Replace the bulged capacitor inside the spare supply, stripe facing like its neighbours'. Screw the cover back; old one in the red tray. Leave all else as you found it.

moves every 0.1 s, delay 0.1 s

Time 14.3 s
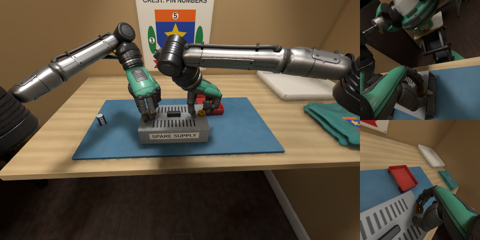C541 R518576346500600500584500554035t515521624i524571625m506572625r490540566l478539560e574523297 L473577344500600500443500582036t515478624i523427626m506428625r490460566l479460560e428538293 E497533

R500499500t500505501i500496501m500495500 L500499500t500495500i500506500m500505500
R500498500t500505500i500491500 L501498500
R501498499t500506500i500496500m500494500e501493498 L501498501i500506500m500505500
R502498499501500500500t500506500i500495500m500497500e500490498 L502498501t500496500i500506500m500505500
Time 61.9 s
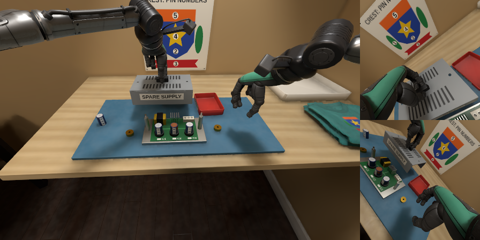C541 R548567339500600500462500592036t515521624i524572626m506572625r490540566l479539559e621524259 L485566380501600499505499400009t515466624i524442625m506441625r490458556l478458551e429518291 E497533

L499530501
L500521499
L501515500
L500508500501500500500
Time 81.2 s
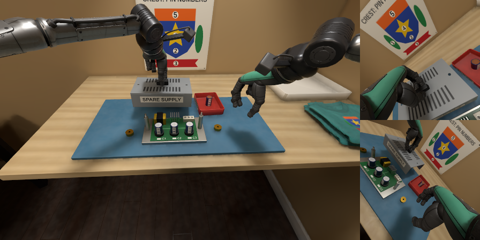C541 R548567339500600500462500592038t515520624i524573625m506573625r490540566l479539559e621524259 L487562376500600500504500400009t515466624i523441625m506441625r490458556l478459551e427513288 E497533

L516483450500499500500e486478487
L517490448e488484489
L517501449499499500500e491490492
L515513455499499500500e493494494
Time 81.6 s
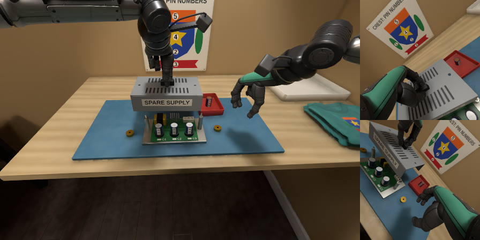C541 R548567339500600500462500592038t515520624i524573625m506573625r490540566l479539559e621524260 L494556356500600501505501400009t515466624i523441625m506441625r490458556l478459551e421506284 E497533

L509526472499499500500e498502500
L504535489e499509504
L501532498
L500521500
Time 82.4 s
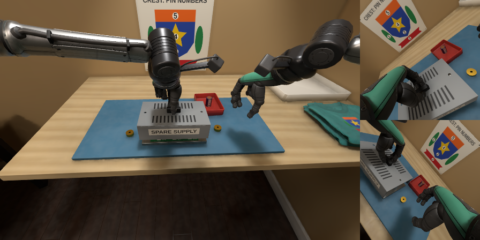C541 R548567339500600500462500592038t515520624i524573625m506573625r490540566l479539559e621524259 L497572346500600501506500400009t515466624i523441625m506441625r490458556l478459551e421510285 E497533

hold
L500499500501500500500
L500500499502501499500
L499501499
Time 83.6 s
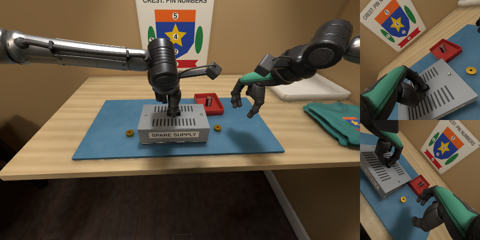C541 R548567339500600500462500592038t515520624i524573625m506573625r490540566l479539559e621524259 L497576346501600502505502400009t515466624i523441625m506441625r490458556l478459551e420512286 E497533

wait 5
Lt500493498i499505498m500503498
Lt500499500i500501500m500501500
L500499500t500501500i500499500m500499500
R499501500 L499498500t500502500i500498500m500498500
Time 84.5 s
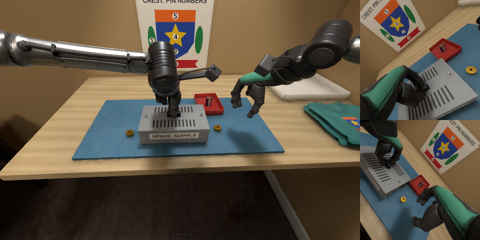C541 R548567339500600500462500592038t515520624i524573625m506573625r490540566l479539559e621524260 L497576346501600502505502400011t515466624i523441626m506440625r490458556l478459551e420512286 E497533

R495506502500503500500 L498492499t500502500i500498500m500498500
R490512505500507500500 L494487499t500499500i500501500m500501500
R484520509501512500500 L482487498t500503500i500496500m500496500e485493490
R479527512501515500500 L470491496t500510500i500489500m500490500r500500503l500501502e475495485
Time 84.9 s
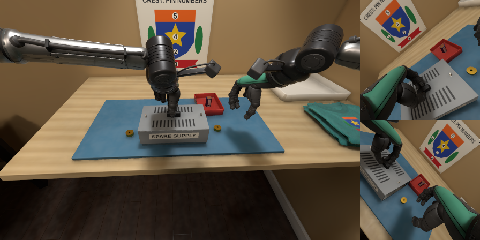C541 R545571340500600500468500595038t515520624i524573625m506573625r490540566l479539559e618523264 L495573346501600502505502400014t515468624i523440626m506439625r490458556l478459551e416510283 E497533

R476530513500516500500 L459496495t500511500i500487500m500488500r500501504l501502505e466501481
R477528512500516499500 L453499495499500500500r500502507l500501504e463505478
R483522509501512499500 L452501494e463507475
R489515506501508500500 L453503493499501501500t501502500r500501505l500500502e465510474
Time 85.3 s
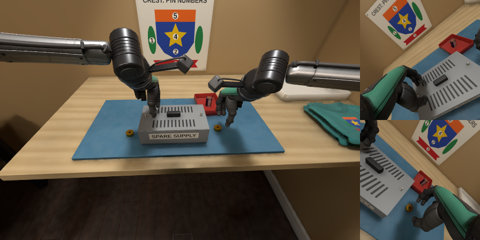C541 R536583345500600499491501600038t515520624i524573625m506573625r490540566l479539559e609523276 L477571344501600502505502400036t514478624i523427626m506427625r490460562l478460556e401512274 E497533

R495507503 L458510494r500500502e470512476
L464518495r500500502e477512480
L479526497499500501500l500500502
L492528500
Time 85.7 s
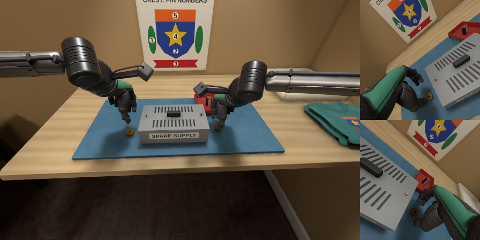C541 R534586347500600500496500600038t515520624i524573625m506573625r490540566l479539559e607523278 L460577341500600501505501400038t515480624i523426626m506427625r490460565l478461557e391517266 E497533

L500525501
L501517500l501500501
L500508499
L500502499
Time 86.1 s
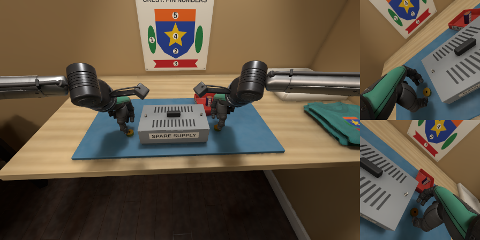C541 R534586347500600500496500600038t515520624i524573625m506573625r490540566l479539559e607523278 L459586341500600500504500400038t515480624i523426626m506427625r490460566l479461559e391520267 E497533

hold
hold
hold
R501505500t500503500 L499505500t500499500i500502499
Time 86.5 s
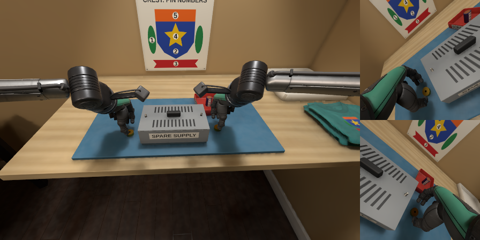C541 R534586347500600500495500600038t515520624i524573625m506573625r490540566l479539559e607523278 L459586341500600500504500400038t515480624i523426626m506427625r490460566l479461559e391520267 E497533

R502510500t501508499i500497500m500497500r500500499l500500499 L499510499t500494499i500504499m500503499r500500499l500500499
R503514500500501500500t500503500i500500501m500499500r500500501l500500501 L499514499t500499500i500501500m501500500r499500500l500501500
R503515500t500507499i500497500m500497500r500500499l500500499 L499515500t500495500i500502500m500503500r500500499l500500499
R501514500t499500500r500500501l500500501 L499513500t500501501i500501501m500501501r500500501l500500501
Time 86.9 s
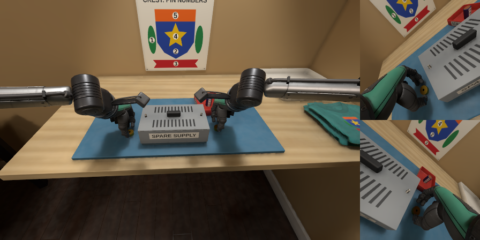C541 R535591347500600500496500600032t515525624i524572626m506571625r490540566l478539559e608525278 L459592341500600501504501400033t515477624i523429625m506428625r490460566l479461559e391522268 E497533

R500511500t500503500i500494500m500496500 L500511500t500495500i500504500m500507500
R500505500t500502500m500496500 Lt500497500i500504500m500505500
Ri500496500m500496500 L500504499499500500500t500496500i500505500m500505500
Rt500503500i500493499m500496500 Lt500496500i500505500m500504500
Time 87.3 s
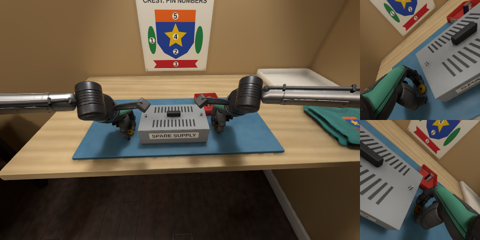C541 R535594347500600500496500600025t515528624i524569626m506567625r490540566l478539560e608526279 L459594341500600500504500400026t515475624i523433625m506434625r490460566l479461560e391523269 E497533

Rt500503500m500496500
Rt500502499i499497499m500499499 Lt500495500i500504500
Rt501508498i499498499m500497498r500501498l501500498 Lt500494500
R500499500t501514496i499495498m500494497r500500497 L500501500e500496500
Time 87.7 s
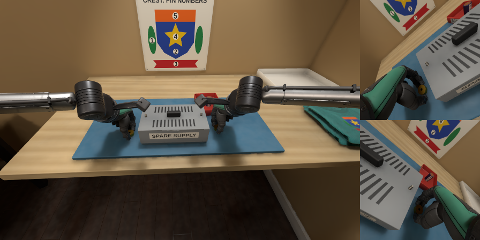C541 R535594347500600500496500600021t515529624i523564625m506565625r490540566l478539560e608526279 L459594341500600500505500400024t515475625i524435626m506437625r490460567l479461560e391523269 E497533

R500495500t501515496i499494498m500493498l501500497 L499497500t501492498i500505498m500503499r500500499l500500499
R500492501i499493498r500500497 L499494501t501487497i499507498m500507498r500500497l500500497
R500492500t500508498i499496499m500494498r500500497l501500497 L500492500t501486496i499508498m500508497l501500497
R500494499m500494498r500500497 Lt501484495i499509497m500508496r500500497
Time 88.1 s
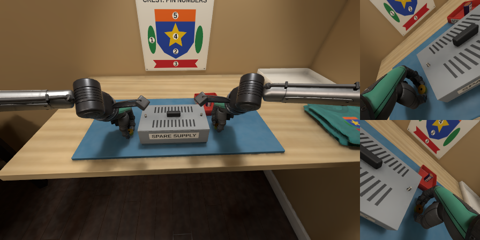C541 R535592347500600500496500600019t515531624i523564624m506565625r490540562l479539556e608525278 L459592341500600500504500400020t515472625i524437626m506438625r490460564l479461557e391521268 E497533

R500497499r500500497l500500498 Lm499508497r500500497l501499498
Rr500500497l500500498 Li499508497m499507497r500500497l501500498
Lr500500497l500500498
R500498500i500496499r499501498l500501498 L500498500t502483495r500500497l500500498
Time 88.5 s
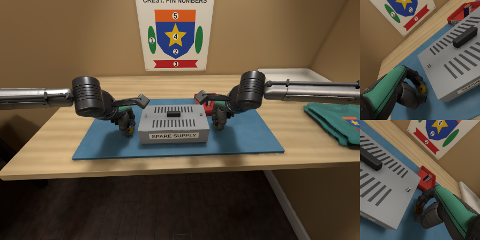C541 R535591347500600500496500600019t515530624i523564625m506565625r491540559l479540554e608525278 L459592341500600500504500400019t515472624i524438625m506438625r490460561l479461555e391521268 E497533

R500491500 L500490499m500508497l500500498
R500482499500498500500 L500482499500499500500r500499497l500499498
R499475499500488500500r500501499l500501499 L502476500500492500500l500499498
R498472499500477500500 L503473500500484500500
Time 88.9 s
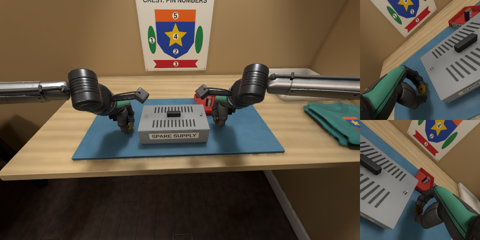C541 R535584347500600500489500599019t515530624i524564624m506565625r490541557l478541552e609524276 L459585341500600500509500400019t515472624i524438625m506439625r491460558l479460552e392519268 E497533

R497475500499467500500t500510497r500501499l500501499e510495488 L507475501500477500500r499499499l500499499e519482513
R495479499499460500500r500501499e507498491 L510479502500472500500e527481519
R493483500499456500500t500511497i499495499m500493498e503503497 L513483503499470501500e532485523
R492486500499455501500t500513496m500492497r500502499e498506505 L517487504499470501500r500498499e536487524
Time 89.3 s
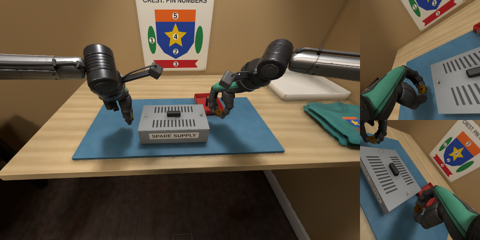C541 R533575347501600500438501579019t515531624i524564625m506565625r490542556l478542551e612523273 L463576342500600500546500411019t515472624i524438625m506439625r490459557l478459551e402512275 E497533

R489489499499455501500t501514496i499494499e491509513 L520491505500470500500e543489525
R488491499500455501500t501515496i499493499m499491497e485508518 L522493505500470500500e543494523
R485493499500455501500i499493498 L521496505500475500500
R482495499500456500500 L517499504500481500500
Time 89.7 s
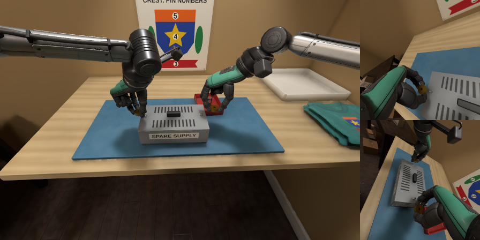C541 R527571347500600500403500525018t515531624i524563625m506565625r490543556l478542551e606526280 L472573344500600500579500438019t515472624i524438625m506439625r490457556l478459551e419510284 E497533

R480498499500456500500 L509500502500490500500
R480499499500459500500e461504527 L503500500500497500500
R485503499500470500500e469502519
R492506499500482500500
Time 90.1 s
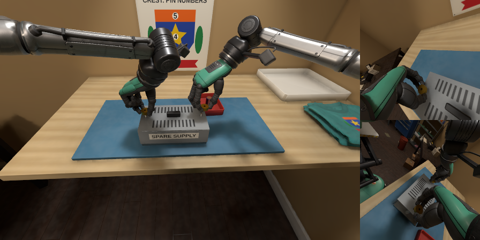C541 R520571346500600500405500469018t515531624i524563625m505564625r490543556l478542551e591529291 L474573344500600500584500446019t515472624i524438625m506439625r490457556l478459551e424510286 E497533

R498506499500492500500
Rt500510497i500497499m501494498
L500499500
hold
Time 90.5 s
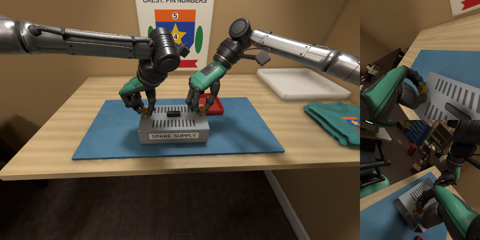C541 R519572346500600500408500462018t515530624i524563625m506565625r490543556l478542551e589530292 L474573344500600500584500446019t515472624i524438625m506439625r490457556l478459551e423510286 E497533

hold
hold
R501500500 L500500499
R502501499 L500501499
hold
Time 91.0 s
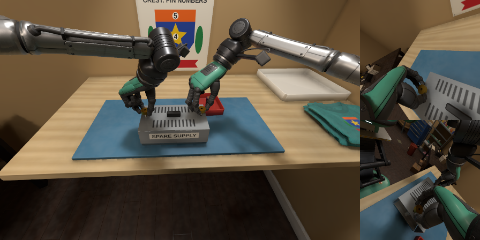C541 R519573346500600500407500462018t515530624i524563625m507565625r490543556l478542551e589530292 L474573344500600500584500446019t515472624i524438625m506439625r490457556l478459551e423510286 E497533

R500501499 Lt500484495
R500501500 L500500500
R500502500 L500502500
R500503500 L500503499
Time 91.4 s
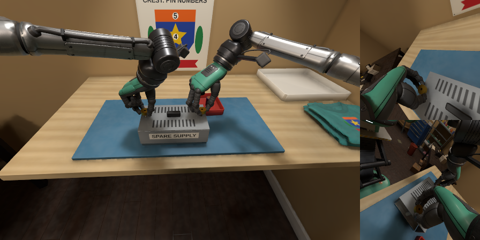C541 R520573346500600500407500462018t515530624i524563625m507565625r490543556l478542551e590530292 L474573344500600500584500446019t515472624i524438625m506438625r490457556l478459551e423511287 E497533

R500503500 L500503499
hold
hold
hold
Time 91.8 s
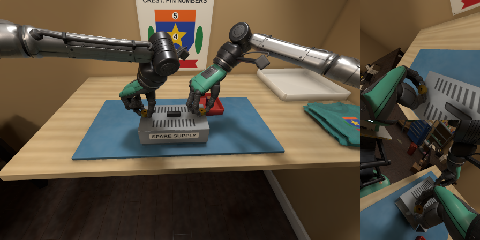C541 R520574346500600500407500462019t515530624i524563625m507565625r490543556l478542551e590531292 L474575344500600500584500446019t514472624i524438625m506438625r490457556l478459551e423511287 E497533

R500501500500482500500 L500501500500497500500
R500502500500463500500 L500502500500495500500
R499502501499456500500m499492497e452498516 L500502500500494500500
R499501500499459499500t501511497i499496499 L500501500499495500500t502484496i498509498m500509496
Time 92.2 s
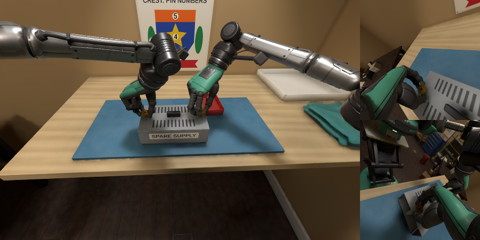C541 R520575346499600500432500427018t516531624i524563625m506565625r490543556l478542551e577531297 L474575344500600500587500451019t514472624i524438625m506439625r490457556l478459551e425512287 E497533

R499499499500477499500t499513496i499494498m499492496 L500500499500500500500
R500500499500498500500t497515495i499493498m500492497 L500500499500507500500
R501500499500518500500t495515495m500494497 L500500500500520500500
R501500500500534499500 L501501500500534500500t502484496i498507497m499507497e475495488
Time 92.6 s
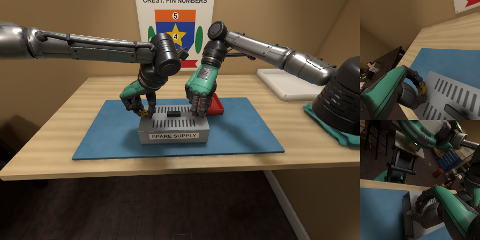C541 R520575346500600500438500421017t518531624i524563625m505563625r490543556l478542551e574531298 L474575344500600500581500441019t515473624i524438626m507439624r490457556l478459551e422512286 E497533

R500500499501546499500t496512497i499496499m500494498 L501501500500545500500t501486497i499506498m499506498
R500500499501553500500t499509498i499497500e554497477 L500501500500553500500t501487497m500505498
R500501500501555501500 L501500500500556499500m500506498
R500501500500555501500t500510497i499497499e542489473 L501500500500556499500e460513476
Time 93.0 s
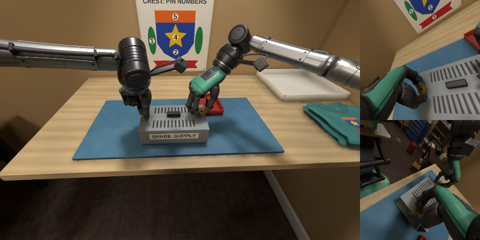C541 R520575346501600500401501484018t514530624i524563625m506565625r490543556l478542551e595530289 L474575345500600499520499402019t516472624i524437626m506438625r490457556l478459551e405513278 E497533

R500501500500553500500t501512496m500492497 L501500500501552499500t500489497
R501501501501550500500t501514496i499496499m500491497e521477479 L502500500501549499500
R501501501501547500500t501515496i499495499 L502500500500546499500
R501501501501545501500 L502500500500544499500t500490497m500506497
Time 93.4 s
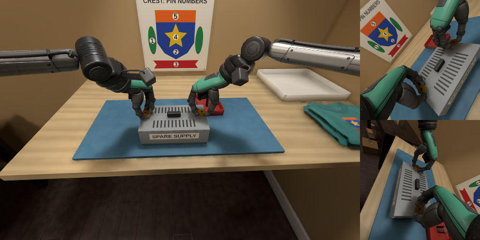C541 R519576346501600500416501554018t515531624i524563625m506565625r490543556l478542551e605522280 L474576345499600500448499414019t515472624i524437626m506438625r490457556l478459551e395520272 E497533

R501501501501545501500i499494498e496476495 L502499500500544499500i499507498
R501501501501546500500e488473500 L502499500500545499500i499506498
R501501501500547499500e479476507 L502499500501546500500t501487497i499507498
R501500501500550500500 L502499500501549500500t501484496i498508498m500507497
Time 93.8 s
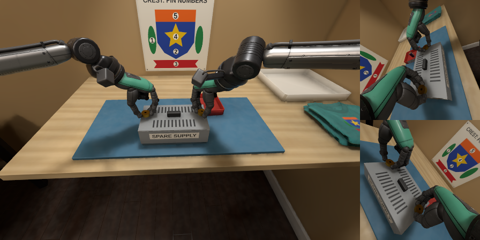C541 R519575345500600500467500595018t515531624i524562625m506565625r490543556l478542551e601511280 L475575345499600500407499464019t515473624i524438625m506439624r490457556l478459551e397527275 E497533

R500500501501554500500e462480517 L502499500501553500500t501483495i498508497
R500500501501556499500 L502499500500556500500
R500500500500557499500e448488520 L502499500501557500500t501485495
R500500500500555500500 L502499500501555500500
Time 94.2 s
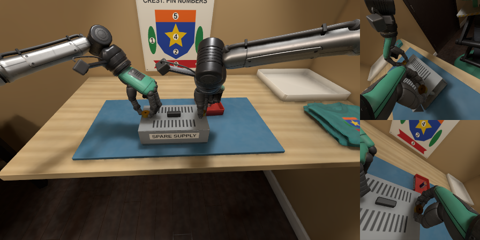C541 R519576346500600500546500589018t515531624i524562625m506565625r490543556l478542551e583505288 L475576345500600500410500543018t516471624i523437625m506440624r490457556l478459551e413533287 E497533

R499499499501551500500t500514495i499495498 L502499499501551501500t500486496e555496522
R499499499500534500500t500507498i500498499m500496498 L501498499500535501500t499493499i500505499m500503499
R500499498500511500500t500499500i500499500m500499500 L501498499500512501500t499500500i500501500m500499500
R500499498500489500500i500501500m500501500 L500499499501489502500t499501500i500499500m500498500
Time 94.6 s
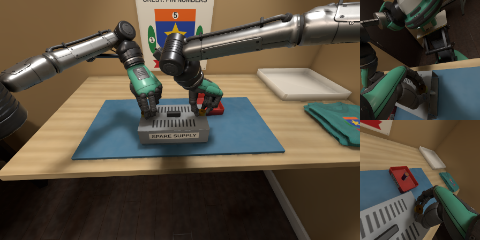C541 R518575346500600500583500556019t514531624i524563625m506566625r490543556l478542551e570506292 L475576344502600499441502581019t516472624i524437626m507440624r490457556l478459551e428532293 E497533

R500499499500471500500t500498500i500502500m500501500e523495492 L499499499501471502500t499501500i499498500m500497500
R501499500500458500500t500498500i500502500m500502500 L498499499500458501500t500502500i499498500m500497501
R501499500500449500500t500497500i500503500m500503500e545501483 L498499499499450500500t501503500i500497500m500496500e449499476
R501500499499445500500t500495500i499505500m500504500r500499502l500500502 L499500499499445499500t501504500i500495500m500493501r500501504l500501503
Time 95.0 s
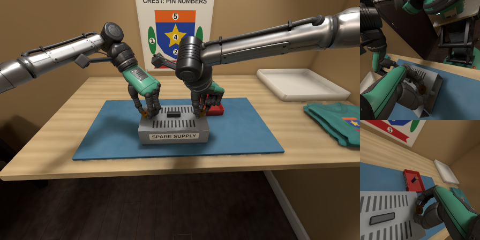C541 R519576346500600500541500591025t515527624i524566625m506568625r490543556l478542551e584505287 L475576345499600500407499537025t515475624i523434626m507436625r490457556l478459551e412532287 E497533

R502500500499443500500m500502500r500498506l501498505e548513480 L499500499500443499500t500502500i501496500e453491468
R502499500500445500500r500498504l500499503 L499499499500445499500i501497500m500495501r500503504l501503504
R501499499500449501500r500498506l501498505 L500499499500449499500r500501505l501501505e475481475
R501500499500452501500r500499505l500499504 L500500499500453500500r500501505
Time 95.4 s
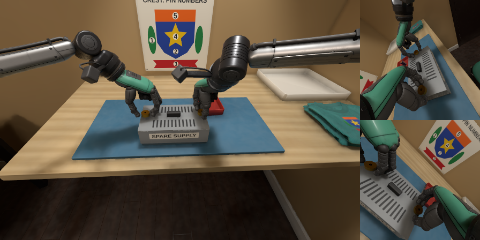C541 R519575346501600499463501593032t515523624i523570625m506570625r490541561l478540555e600512280 L475575345500600499409499459033t515477624i524430626m507430625r490460561l479461556e396527275 E497533

R501499501500454501500r500499505e513514495 L500500499500455500500r500500504e493474486
R500499501500455501500r500500502l500500502e509527503 L500500500500456499500l500500502
R499498501500455501500r500500501e504540510 L499500500500456500500r500500501e504483499
R501500500499454501500e495543515 L500500500499455500500r500500501e509497509
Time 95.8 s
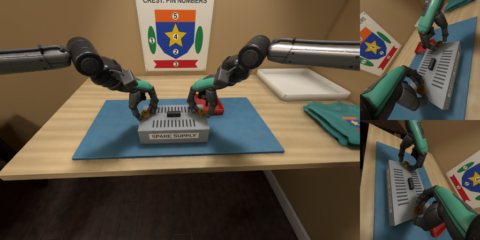C541 R519575346501600500414501551032t515523624i523570625m506570625r490540565l478539559e604523281 L474575345500600500453500412033t515477624i524430626m507430625r490460565l479461559e395518271 E497533

R501500500499451501500 L500501500499452500500
R501499501499448501500 L500500501500448500500
R500499501500445501500 L499499501500444501500
R500499500500443501500 L499499500499443501500e543490526
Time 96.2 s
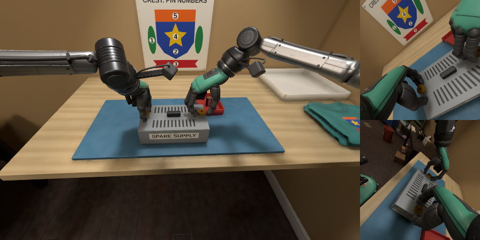C541 R519575346500600500403500478032t515523624i523570625m506570625r490540566l478539559e593533290 L474575345501600500526500403033t515477624i524430626m507430625r490460566l479461560e405515279 E497533

R500499500500444500500t500504500i500497500m500496500 L500500500499444501500t500496500i500505500m500504500e547488523
R500499501500448499500t500505500i500496500m500495500 L500500500499447501500t500495500i500506500m500505500
R500499500500458499500m500495500 L500499499499457501500i500506500m500506500e538500516
R499499500500479499500t500504500i500496500m500495500 Lt500499500i500501500m500501500
